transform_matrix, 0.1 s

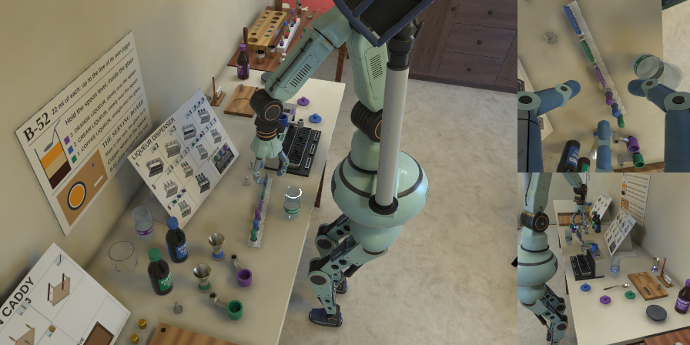R 281 221 173, -1 -1 -100, -68 73 0, 65, tips 0 -40 146, 35 21 147, -35 20 146. Base. Camera 43 1186 1094, 19 -71 -68, -96 -27 0
matrix: -0.734 -0.679 -0.010 0.281 -0.679 0.734 -0.011 0.221 0.014 -0.001 -1.000 0.173; gripper: 0.065; thumb: 0.000 -0.040 0.146; index: 0.035 0.021 0.147; middle: -0.035 0.020 0.146
base: 0.000 0.000 0.000

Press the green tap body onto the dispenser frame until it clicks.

matrix: -0.526 -0.850 -0.014 0.277 -0.850 0.526 0.003 0.289 0.004 0.013 -1.000 0.170; index: 0.036 0.021 0.147
